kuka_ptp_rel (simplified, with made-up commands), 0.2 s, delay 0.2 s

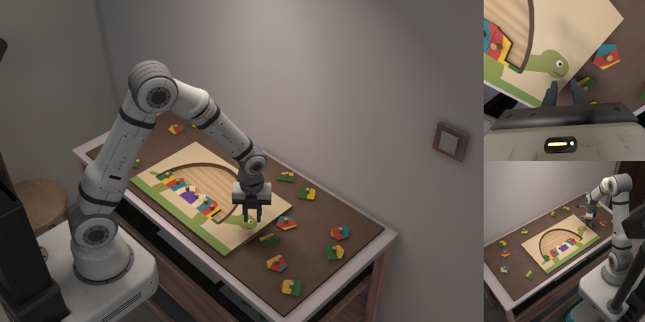R joints 22 26 121 0 33 -65, 467 -167 877, 0 0 -100, 67 -74 0, 26. Torso joints 474. Base. Camera -346 -1012 2068, 52 57 -64, 72 -70 -3

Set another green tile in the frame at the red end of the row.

PTP_REL {A1 1.39, A2 0.84, A3 -1.12, A4 0.13, A5 -0.05, A6 2.22}
